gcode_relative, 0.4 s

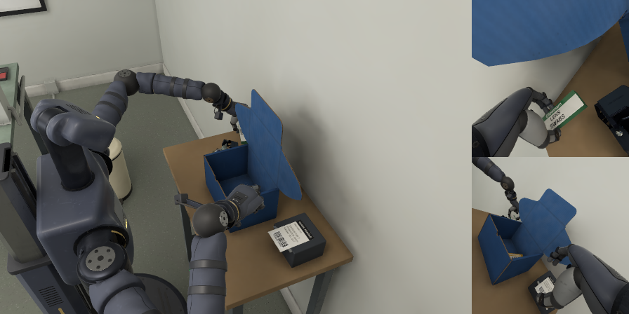R 432 -174 997, 31 21 -93, 75 54 37, 65, tips 15 6 125, 24 86 125, 7 87 125, -10 40 66, -21 39 59. L 645 328 848, 14 9 -99, -95 31 -11, 36, tips 15 -21 124, 23 -72 125, 6 -72 125, -10 -41 57, -22 -41 52. Base. Camera 170 -749 1738, 28 70 -66, 93 -38 0

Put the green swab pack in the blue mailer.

T2 G91 G1 X-61.2 Y0.0 Z49.3 A-4.9 B-2.9 C-11.5 S20.4
T2 M100 (thumb) 0.8 -2.0 -0.3
T2 M100 (ring) -0.3 -1.0 -0.3
